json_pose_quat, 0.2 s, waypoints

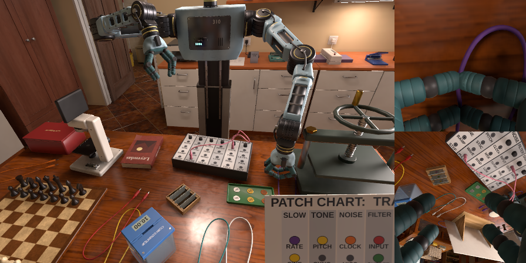R 435 -134 1146, 32 30 -90, -68 73 0, 47, tips 19 -32 131, 19 32 131, -19 32 131, -19 -32 131. L 535 321 771, 0 0 -100, 8 100 0, 0, tips 19 4 109, 19 -6 109, -19 -6 110, -19 6 110. Base. Camera 1176 135 1402, -81 -17 -56, -17 98 -5
{"right": {"position": [0.435, -0.134, 1.146], "rotation": [0.210, -0.357, 0.907, 0.082], "gripper": 0.047, "thumb": [0.019, -0.032, 0.131], "index": [0.019, 0.032, 0.131], "middle": [-0.019, 0.032, 0.131], "ring": [-0.019, -0.032, 0.131]}, "left": {"position": [0.535, 0.321, 0.771], "rotation": [0.001, 0.041, 0.999, 0.000], "gripper": 0.000, "thumb": [0.019, 0.004, 0.109], "index": [0.019, -0.006, 0.109], "middle": [-0.019, -0.006, 0.110], "ring": [-0.019, 0.006, 0.110]}, "base": [0.000, 0.000, 0.000]}

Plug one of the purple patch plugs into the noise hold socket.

{"right": {"gripper": 0.048}, "left": {"position": [0.534, 0.321, 0.782], "rotation": [-0.001, 0.041, 0.999, -0.001], "thumb": [0.019, -0.010, 0.095], "index": [0.019, 0.014, 0.087], "middle": [-0.019, 0.016, 0.087], "ring": [-0.019, -0.015, 0.087]}}
